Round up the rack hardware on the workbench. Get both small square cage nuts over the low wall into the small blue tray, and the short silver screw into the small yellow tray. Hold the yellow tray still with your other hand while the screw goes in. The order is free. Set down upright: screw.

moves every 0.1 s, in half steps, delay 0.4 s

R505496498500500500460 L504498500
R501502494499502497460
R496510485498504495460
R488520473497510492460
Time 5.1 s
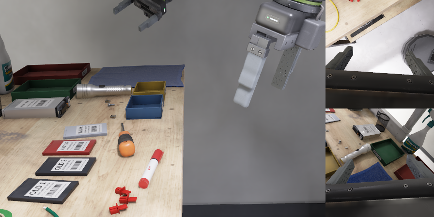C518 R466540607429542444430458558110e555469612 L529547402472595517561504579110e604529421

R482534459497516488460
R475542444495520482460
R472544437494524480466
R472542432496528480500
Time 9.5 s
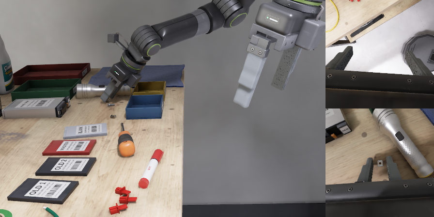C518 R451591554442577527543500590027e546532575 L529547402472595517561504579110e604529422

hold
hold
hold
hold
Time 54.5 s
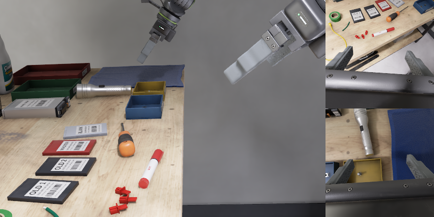C518 R478566579441581503505500600110e545464607 L525537400440564547562500579110e616533407

hold
hold
hold
hold
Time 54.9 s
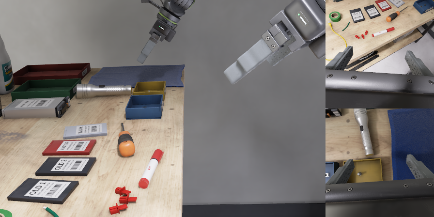C518 R478566579441581503505500600110e545464607 L525537400440564547562500579110e616533407

done
